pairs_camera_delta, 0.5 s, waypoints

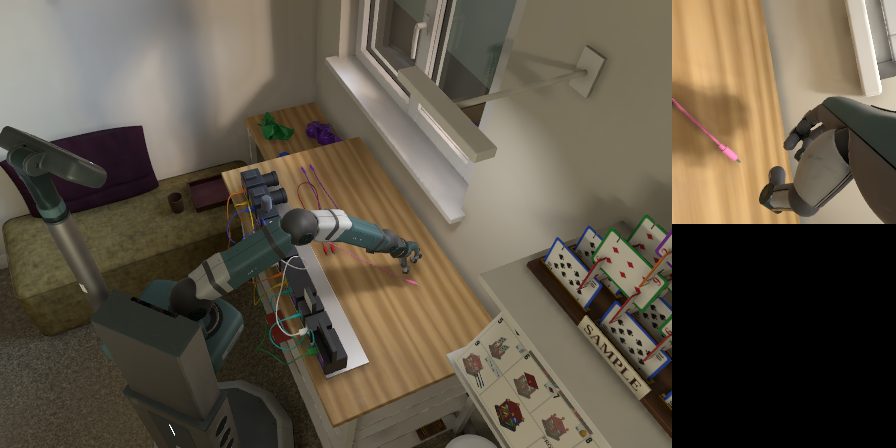R 265 149 1823, 28 80 53, 57 -59 58, 14, tips 18 26 106, 17 68 108, 6 44 74. Base. Camera 2351, 4 -66 -75

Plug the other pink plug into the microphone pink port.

position x=+24 y=+52 z=+54 rotation rx=+0.2 ry=+1.3 rz=+0.4 thumb thumb_x=+0 thumb_y=+0 thumb_z=+0 index index_x=+0 index_y=+1 index_z=-1 middle middle_x=+0 middle_y=+0 middle_z=+0
